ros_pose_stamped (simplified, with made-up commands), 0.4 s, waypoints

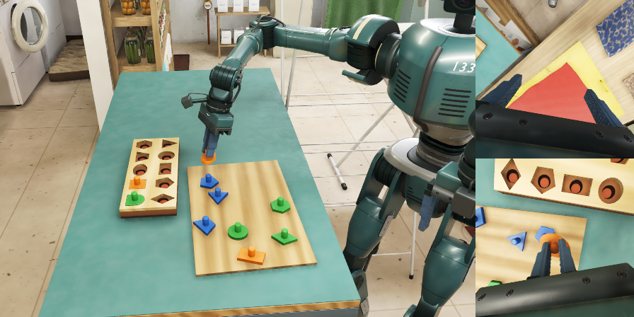R 447 -422 99, 24 -8 -97, -28 -96 1, 15. L 479 254 240, 0 0 -100, 0 100 0, 110. Base. Camera 1133 421 755, -58 -62 -53, -73 69 0
right_pose: {position: {x: 0.4472, y: -0.4220, z: 0.0988}, orientation: {x: 0.982, y: -0.138, z: 0.125, w: 0.021}}
right_gripper: {position: 0.0149}
left_pose: {position: {x: 0.4795, y: 0.2537, z: 0.2395}, orientation: {x: -0.001, y: 1.000, z: 0.000, w: 0.000}}
left_gripper: {position: 0.1100}
base: {forward: 0.0000, left: 0.0000, turn_left: 0.000}

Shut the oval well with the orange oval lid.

right_pose: {position: {x: 0.5641, y: -0.5374, z: 0.0940}, orientation: {x: 0.992, y: -0.018, z: 0.127, w: 0.003}}
right_gripper: {position: 0.0117}
left_pose: {position: {x: 0.4795, y: 0.2539, z: 0.2396}, orientation: {x: -0.001, y: 1.000, z: 0.000, w: 0.000}}
